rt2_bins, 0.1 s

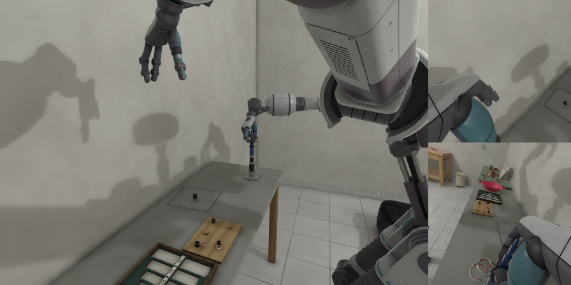R 670 -281 234, -24 7 -97, 10 99 5, 7, tips 23 38 133, 27 75 135, 9 56 79. L 541 426 638, 0 0 -100, -100 0 0, 119, tips 21 14 152, 30 -130 154, 6 -130 154. Camera -7 860 622, 63 -73 -28, -77 -64 -5

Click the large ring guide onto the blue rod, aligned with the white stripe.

0 128 128 124 128 128 128 255 128 128 128 128 128 128 128 128 128 128 128 128 128 128 128 0 128 128 128 128 128 128 128 128 128
